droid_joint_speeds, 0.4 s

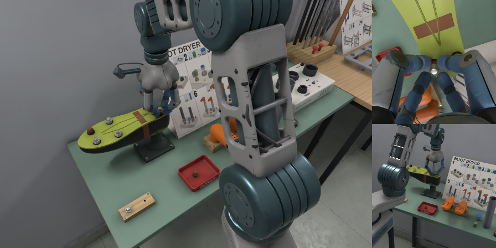R joints 27 -20 23 97 0 60 58, 605 -121 189, 0 0 -100, 42 -91 0, 20, tips 0 -19 158, 19 0 158, 0 20 157, -19 0 158. Torso joints 583. Base. Camera 123 151 677, 56 -43 -71, -59 -81 2

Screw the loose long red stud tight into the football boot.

[0.20, -0.29, 0.05, -0.07, 0.01, 0.02, -2.02, 0.88, 0.000, 0.000, 0.000, 0.000, 0.000, 0.000, 0.000, 0.000, 0.000, 0.000, 0.000, 0.000, 0.000, 0.000, 0.000, 0.000]
